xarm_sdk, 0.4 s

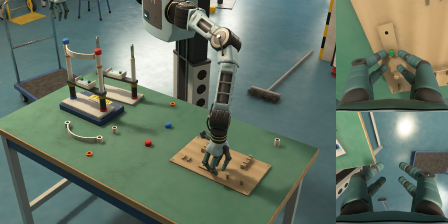R 428 -499 1051, 0 0 -100, 29 -96 0, 29, tips 18 -23 131, 19 23 131, -19 23 131, -19 -22 131. L 195 697 773, 0 0 -100, -98 -19 0, 22, tips 19 19 132, 19 -19 131, -19 -18 131, -19 19 131. Base. Camera 944 1699 1787, -40 -75 -52, -88 47 0
right.set_servo_cartesian([427.8, -498.5, 1051.4, 180.0, 0.0, 16.7])
right.set_gripper_position(224)
right.move_thumb(18.3, -23.1, 131.3)
right.move_index(18.6, 22.5, 130.8)
right.move_middle(-18.6, 22.7, 131.0)
right.move_ring(-18.6, -22.4, 130.7)
left.set_servo_cartesian([194.6, 696.9, 773.2, 179.9, 0.0, -78.8])
left.set_gripper_position(166)
left.move_thumb(18.8, 19.3, 131.6)
left.move_index(18.6, -18.8, 131.1)
left.move_middle(-18.6, -18.3, 131.1)
left.move_ring(-18.6, 18.8, 131.1)
base.move(0.0, 0.0, 0.0)

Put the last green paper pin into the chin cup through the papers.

right.set_servo_cartesian([428.5, -498.5, 1051.1, 180.0, 0.0, 16.7])
right.set_gripper_position(225)
right.move_index(18.6, 22.6, 130.8)
right.move_middle(-18.6, 23.0, 131.0)
right.move_ring(-18.6, -22.7, 130.8)
left.set_servo_cartesian([195.5, 697.2, 770.5, 179.8, -0.1, -78.8])
left.set_gripper_position(79)
left.move_thumb(18.8, 13.3, 130.6)
left.move_index(18.6, -13.7, 131.1)
left.move_middle(-18.6, -13.2, 131.1)
left.move_ring(-18.6, 13.8, 131.1)
base.move(-0.3, 0.0, 0.0)
